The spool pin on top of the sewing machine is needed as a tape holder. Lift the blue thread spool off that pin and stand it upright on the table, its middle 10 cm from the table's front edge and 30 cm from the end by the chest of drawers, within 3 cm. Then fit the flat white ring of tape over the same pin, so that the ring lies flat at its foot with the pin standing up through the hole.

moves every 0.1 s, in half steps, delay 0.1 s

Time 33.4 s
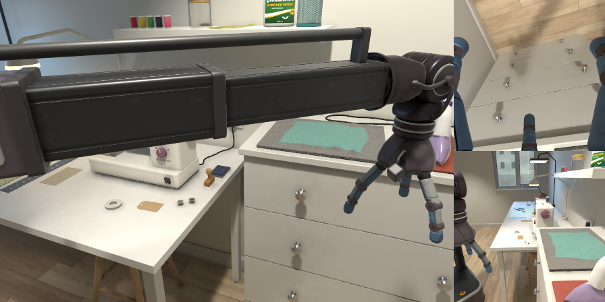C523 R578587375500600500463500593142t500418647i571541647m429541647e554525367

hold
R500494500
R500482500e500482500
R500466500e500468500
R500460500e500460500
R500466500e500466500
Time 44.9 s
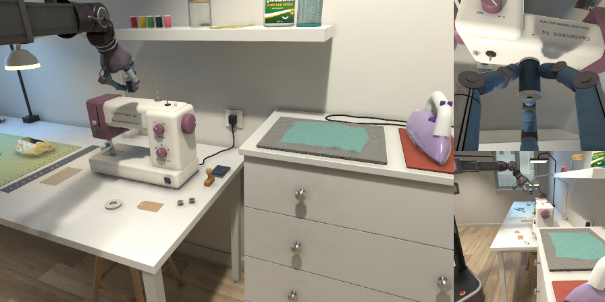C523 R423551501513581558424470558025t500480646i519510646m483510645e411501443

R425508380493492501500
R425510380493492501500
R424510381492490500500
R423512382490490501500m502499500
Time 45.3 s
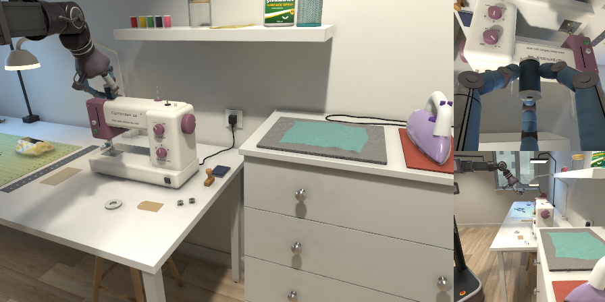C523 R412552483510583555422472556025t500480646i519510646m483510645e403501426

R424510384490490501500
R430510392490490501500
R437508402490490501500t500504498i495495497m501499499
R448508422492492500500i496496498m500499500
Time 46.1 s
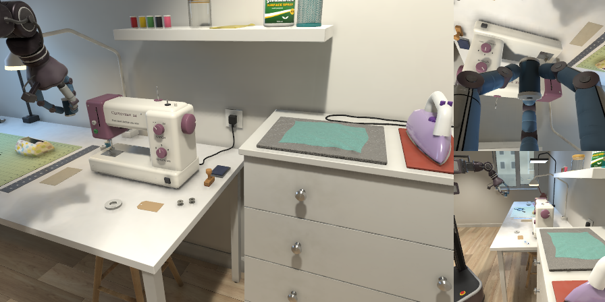C523 R395555456506587549418476552026t500479646i518511646m482510646e390501401

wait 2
R500500500
hold
R500504500
R500510500e501510501
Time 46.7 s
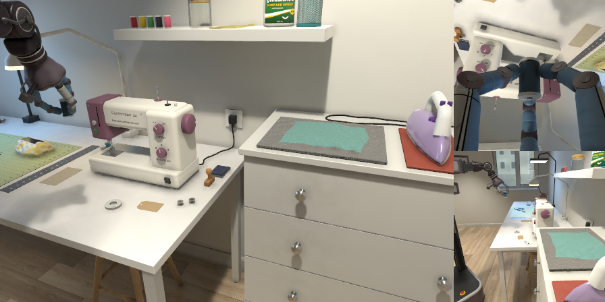C523 R395555455505587549418476551026t500479646i518511646m482510646e389501400

R500520500e501520501
R500530500e501530501
R500542500e500542500
R500552500e501552501
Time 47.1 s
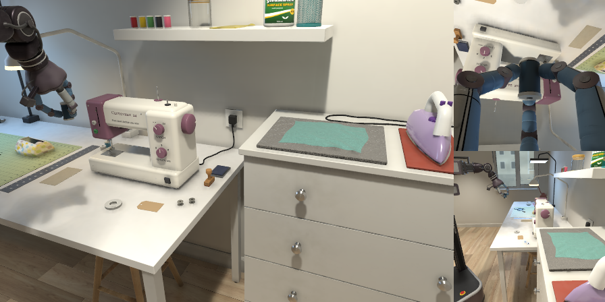C523 R395558455505587549418476551026t500479646i518511646m482510646e389503400

R500562500e500558503
R500572500e501562507
R500578500e501564510
R500576500e501564507
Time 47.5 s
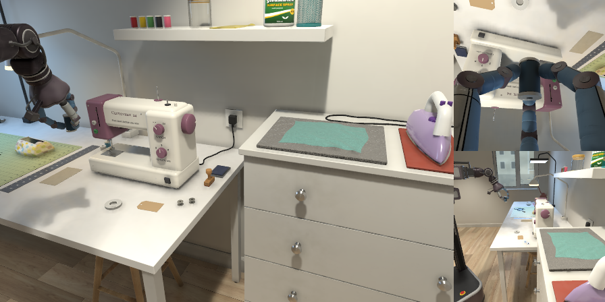C523 R395567455505587548418476552026t500479646i518511646m482510646e389512401

R500576500e501564504
R500576500e501564504
R500576500e500564503
R500574500e501564501
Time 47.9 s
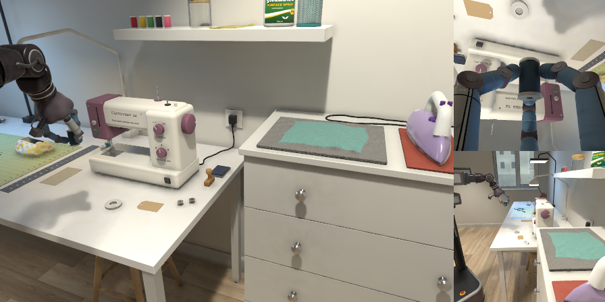C523 R395577455505588547418477552026t500479646i518511646m482510646e389522401

R500574500e501564501
R501574499e501564501
R500574500e501564501
R500574500e501564501
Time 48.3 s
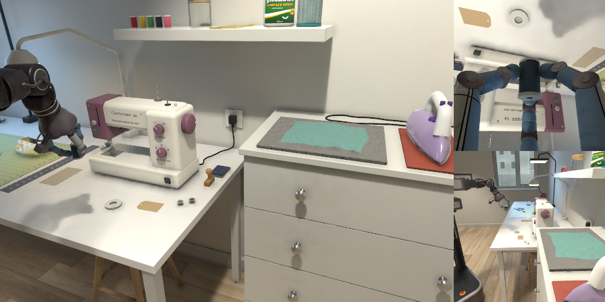C523 R395587455505588547418477552026t500479646i518511646m482510646e389532401

R500574500e500564503
R500576500e500564503
R500576500e500564503
R500576500e500564503
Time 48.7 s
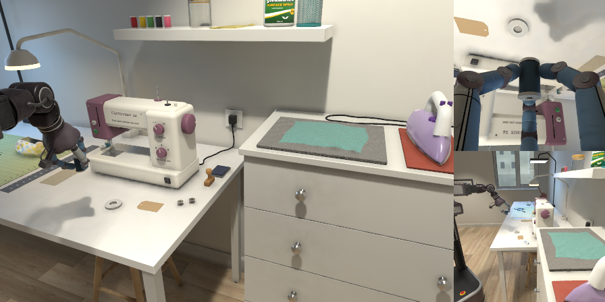C523 R395597455505588547418477552026t500479646i518511646m482510646e389542401

R500576500e501564501
R500574500e501564501
R500574500e501564501
R500572500e500564500
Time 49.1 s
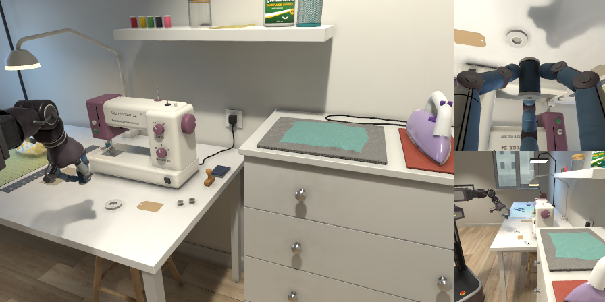C523 R395607455505588547418477552026t500479646i518511646m482510646e389552402

R501574499e501564501
R501574499e501564501
R500574500e501564501
R500576500e500564503
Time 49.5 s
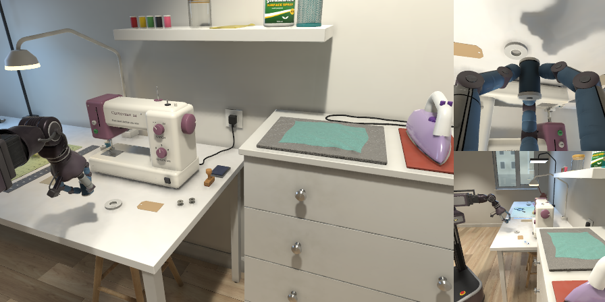C523 R395617455505588547418477552026t500479646i518511646m482510646e389562401

R500574500e500564503
R500574500e500564503
R500574500e501564501
R500570500e500564500
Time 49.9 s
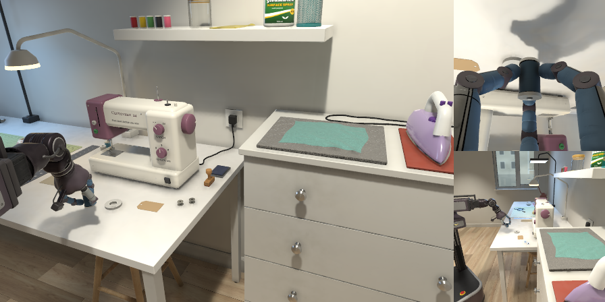C523 R395627455505588547418477552026t500479646i518511646m482510646e389572401

R500564500e499564496
R500556500e500560494
R500544500e500546494
R500530500e500530497
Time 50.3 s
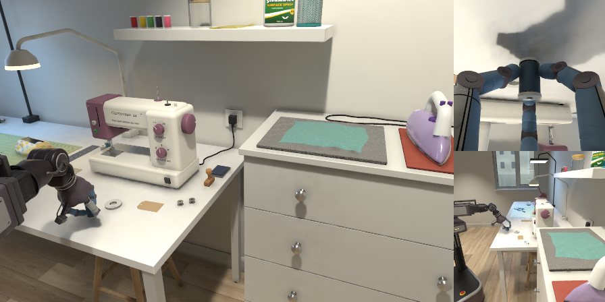C523 R395636456505587549418476552026t500479646i518511646m482510646e389581401

hold
Rt500504499m502498499
hold
hold
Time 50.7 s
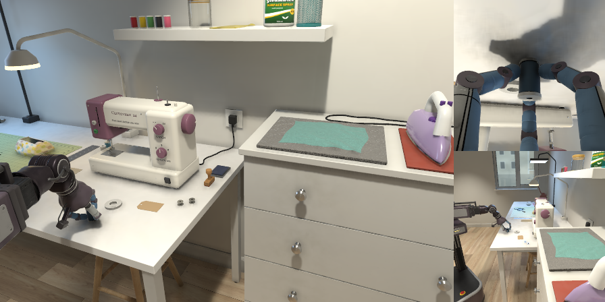C523 R395639456505587549418476551026t500480646i518511646m482510646e389585401

Rt500502499i498497499m501499499
Rt500500499i500499500m500501500
Rt500499500i501500500m499501500
Rt500498500i502501500m498501500
Rt500498500i502501500m498501500
Rt500497500i503501500m497501500
Rt500492500i507504500m493504500
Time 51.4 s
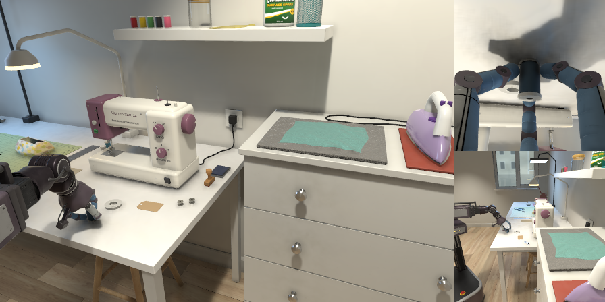C523 R395639456505587549418476551030t500477646i520512646m480511646e389585401

Rt500490500i509505500m491506500
Ri507504500
hold
hold
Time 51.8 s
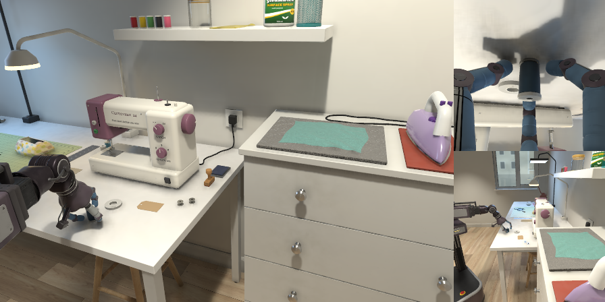C523 R395639456505587549418476551048t500468646i528516646m473516646e389585401

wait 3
R500496500
R500484500e500484500
R500466500e500466500
R500446500e500452497
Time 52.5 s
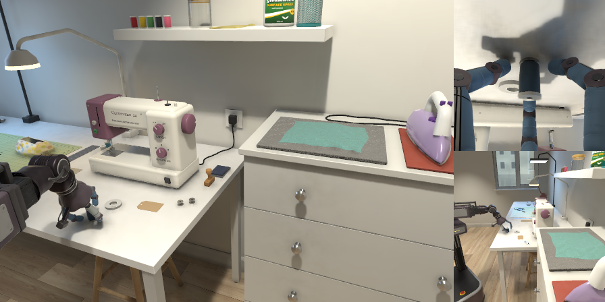C523 R395639456505587549418476551051t500467646i529517646m471517646e389585401

R500430500e500440494
R501422499e500436492
R501424499e500436494
R500430500e500436500
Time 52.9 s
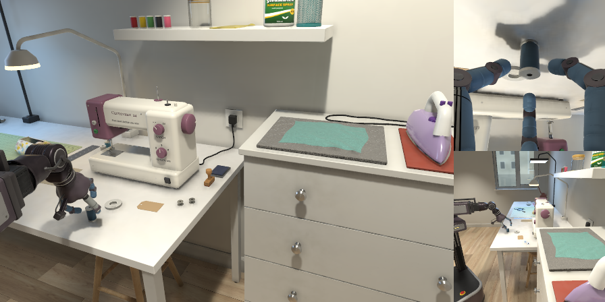C523 R395630456505587550418476551051t500467646i529517646m471517646e389577400

R500446500e501442507
R500464500e501462507
hold
hold
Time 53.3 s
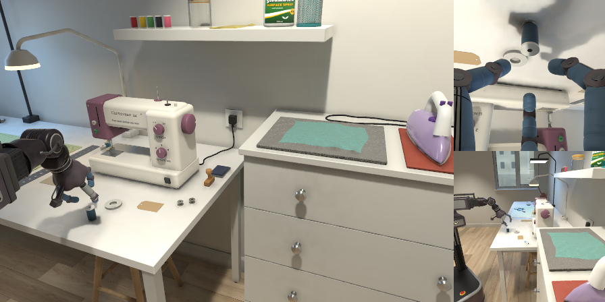C523 R395621456505587549418476551051t500467646i529517646m471517646e389568400

hold
R500500500
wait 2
R506504520494500500500t500495500i504502500m496502500
R513510541490500501500t500490500i509505500m491505500
R524518572480502503500t500490500
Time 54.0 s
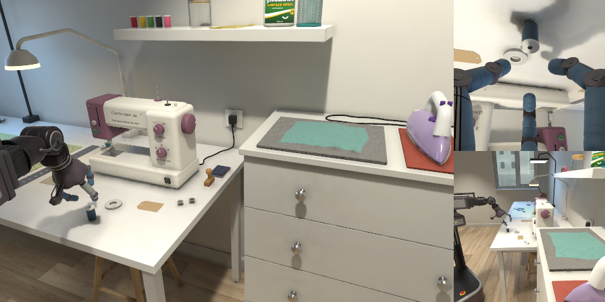C523 R395621456505587549418476552053t500466646i530517647m470517646e389567401

R531526591472504503500
R534528591463504506500
R534530579458504506500
R531526562456504507500
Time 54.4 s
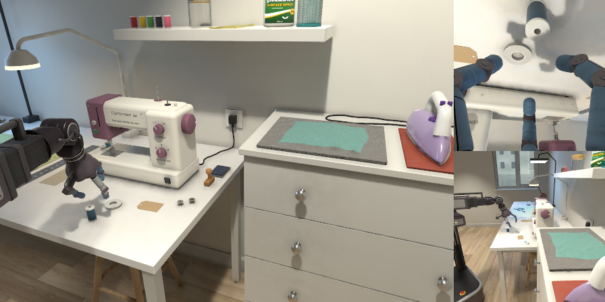C523 R398624467505593538419482555071t500456646i537522646m462522646e393567419

R527520544456504507500
R521516530458504506500
R518510518463504506500
R514506511469502503500
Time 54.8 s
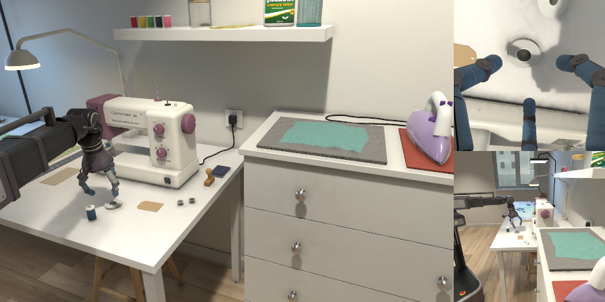C523 R402628474502599516420492560072t500456646i538522646m462522646e398567440

R511502506476502504500
hold
hold
hold
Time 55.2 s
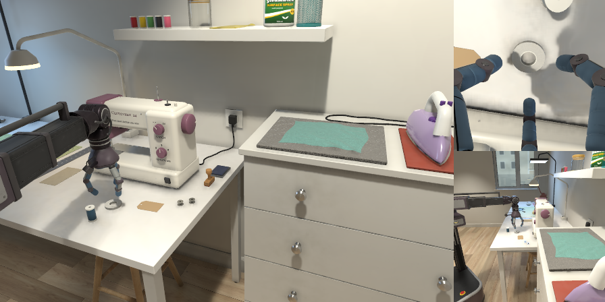C523 R404629475500600502421499561072t500456646i538522646m462522646e401567450

hold
hold
R500504500
R500516500e499518501
R500536500e499534501
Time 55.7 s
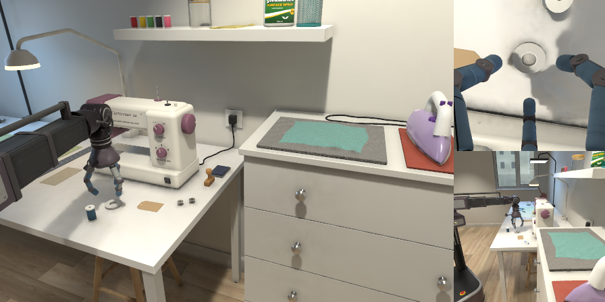C523 R404629475500600500421500562072t500456646i538522646m462522646e401567450

R500554500e499550501
R500562500e499562501
R500560500e499560501
R500544500e500544503
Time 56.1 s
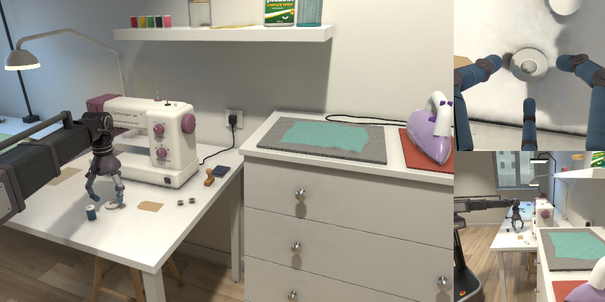C523 R404636475500600500421500562072t500456646i538522646m462522646e401573450

hold
hold
hold
hold
